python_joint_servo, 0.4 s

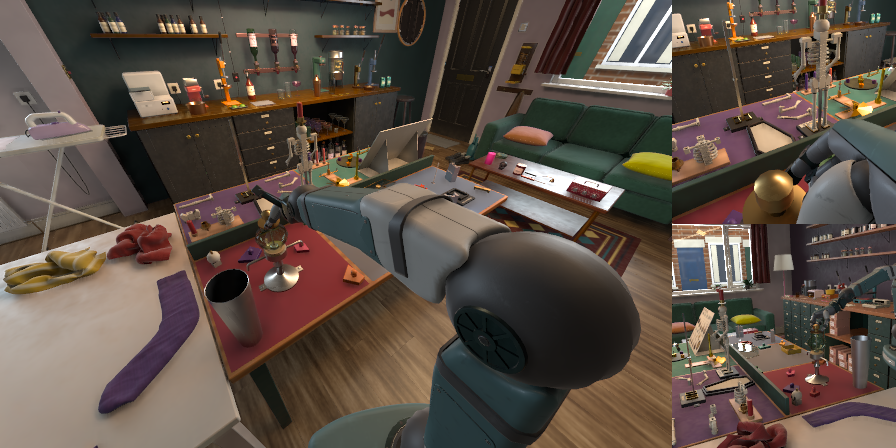R joints -25 1 112 13 59, 560 271 1064, 20 67 -72, 95 -31 -2, 15, tips 8 27 122, 16 70 125, 7 44 65. Torso joints 491. Camera 24 157 1455, 78 -11 -62, -14 -99 0
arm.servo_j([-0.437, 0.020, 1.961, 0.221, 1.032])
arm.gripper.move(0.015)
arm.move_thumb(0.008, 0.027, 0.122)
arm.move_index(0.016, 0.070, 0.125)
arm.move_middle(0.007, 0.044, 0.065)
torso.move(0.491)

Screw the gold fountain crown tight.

arm.servo_j([-0.427, 0.027, 1.966, 0.184, 1.027])
arm.gripper.move(0.013)
arm.move_thumb(0.015, 0.021, 0.124)
arm.move_index(0.016, 0.072, 0.125)
arm.move_middle(0.007, 0.045, 0.071)
